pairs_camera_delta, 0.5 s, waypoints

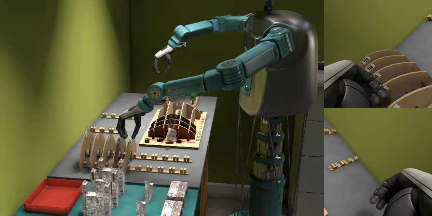R 0 -191 2578, 0 95 31, -100 1 -3, 26, tips 15 27 124, 24 67 126, 7 67 126. L -128 107 1934, -6 94 33, 98 11 -14, 15, tips 15 -31 125, 24 -62 126, 7 -62 126. Base. Camera 817, 0 -95 -31

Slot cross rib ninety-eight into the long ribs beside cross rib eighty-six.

R: grip=+1 thumb thumb_x=+0 thumb_y=+0 thumb_z=+0 index index_x=+0 index_y=+0 index_z=+0 middle middle_x=+0 middle_y=+0 middle_z=+0 | L: position x=+0 y=+25 z=+9 rotation rx=-0.6 ry=-0.1 rz=+0.5 grip=-1 thumb thumb_x=+0 thumb_y=-2 thumb_z=+0 index index_x=+0 index_y=+1 index_z=+0 middle middle_x=+0 middle_y=+2 middle_z=+0 | base forward=+0 left=+0 turn_left=+0.0
